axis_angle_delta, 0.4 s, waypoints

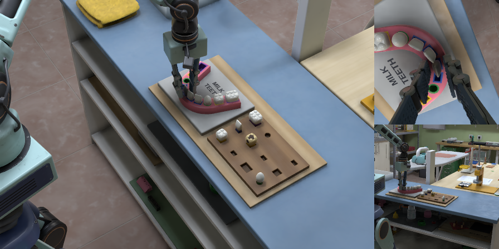R 549 -22 69, 0 1 -100, -91 40 0, 24. Base. Camera -233 -851 1239, 45 48 -76, 71 -70 -2

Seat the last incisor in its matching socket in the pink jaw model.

position: 0.1 -0.5 3.3; rotation: 0.06 -0.08 0.99 0.8
base: 0.0 0.0 0.0
